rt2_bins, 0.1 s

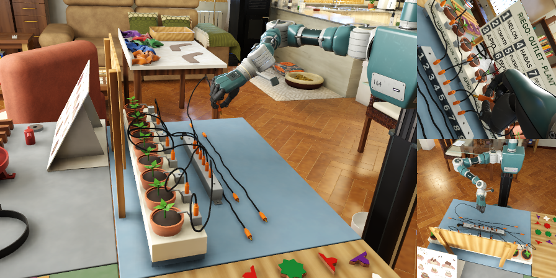R 582 -202 1003, 35 -21 -91, 88 41 24, 0, tips 17 35 106, 19 56 108, 7 45 62, -10 43 55, -22 42 50. Base. Camera 998 841 1414, -32 -85 -42, -94 33 5

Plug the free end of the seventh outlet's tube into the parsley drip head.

0 135 110 129 118 124 132 255 129 130 127 129 126 127 128 128 128 128 128 128 128 128 128 128 128 128
